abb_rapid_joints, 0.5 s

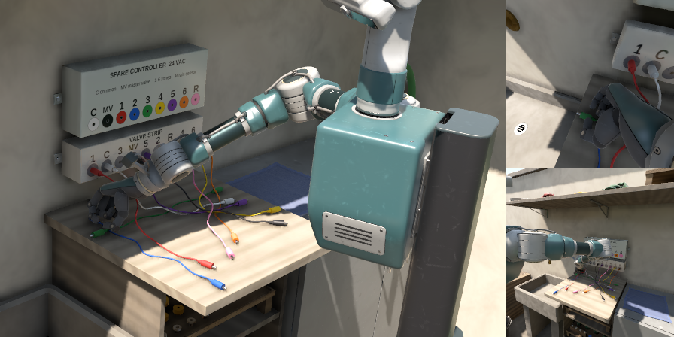R joints 80 44 -111 87 36 -31 109, 657 -134 20, 14 45 -88, 95 -31 0, 10, tips 18 29 106, 18 65 108, 7 43 74, -10 40 66, -21 39 59. Torso joints 727. Base. Camera -255 1251 864, 35 -86 -38, -91 -41 9
MoveAbsJ [80.2,44.1,-110.5,87.4,35.9,-31.1,108.8], vmax, fine, tool0;
g_MoveTo 10.3;
Set_thumb [17.7,29.0,105.9];
Set_index [17.9,65.3,107.6];
Set_middle [6.6,43.3,73.9];
Set_ring [-10.2,40.4,65.8];
Set_little [-21.2,39.4,59.2];
Set_torso [727.3];
Set_base [0.0,0.0,0.0];

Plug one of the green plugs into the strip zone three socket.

MoveAbsJ [80.0,44.5,-110.5,87.2,35.9,-30.7,108.5], vmax, fine, tool0;
Set_thumb [17.8,28.9,105.9];
Set_index [17.9,65.8,108.0];
Set_middle [6.6,43.3,74.0];
Set_ring [-10.3,40.3,65.8];
Set_little [-20.8,39.5,59.3];
Set_base [0.2,0.0,0.0];
